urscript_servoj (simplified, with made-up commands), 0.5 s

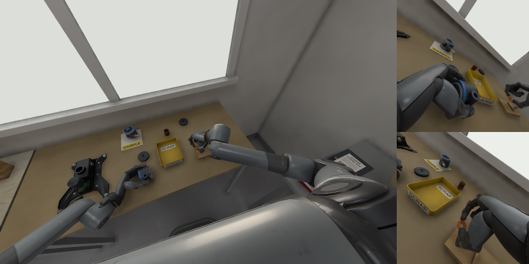R joints 14 52 -49 120 25 -52 45, 488 -111 59, -5 13 -99, 93 37 0, 9, tips 18 28 108, 25 62 109, 6 44 66, -13 42 59. L joints -3 66 -43 99 -154 -22 -75, 420 162 39, 19 -94 -27, -97 -22 8, 51, tips 17 -9 123, 27 -86 125, 6 -67 125, -15 -72 121. Torso joints 715. Base. Camera 122 -21 664, 60 -17 -78, -27 -96 0
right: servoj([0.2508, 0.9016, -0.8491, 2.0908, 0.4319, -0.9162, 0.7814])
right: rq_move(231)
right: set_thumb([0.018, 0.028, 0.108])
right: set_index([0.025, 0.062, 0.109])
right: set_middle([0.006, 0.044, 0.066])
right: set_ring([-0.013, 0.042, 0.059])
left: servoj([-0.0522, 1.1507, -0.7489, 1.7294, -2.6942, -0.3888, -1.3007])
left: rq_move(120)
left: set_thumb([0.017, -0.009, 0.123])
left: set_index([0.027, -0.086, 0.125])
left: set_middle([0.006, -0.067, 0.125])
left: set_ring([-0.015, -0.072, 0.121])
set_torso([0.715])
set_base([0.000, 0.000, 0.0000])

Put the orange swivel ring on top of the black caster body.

right: servoj([0.4268, 0.6858, -0.9896, 2.0740, 0.4211, -1.0669, 0.7391])
right: rq_move(238)
right: set_thumb([0.018, 0.029, 0.107])
right: set_index([0.025, 0.058, 0.108])
right: set_middle([0.006, 0.044, 0.068])
right: set_ring([-0.013, 0.041, 0.060])
left: servoj([-0.0462, 1.1502, -0.7589, 1.7228, -2.6962, -0.3872, -1.2900])
left: rq_move(158)
left: set_thumb([0.019, -0.036, 0.119])
left: set_index([0.027, -0.072, 0.124])
left: set_middle([0.006, -0.059, 0.122])
left: set_ring([-0.016, -0.071, 0.120])
set_base([0.000, 0.000, -0.0001])
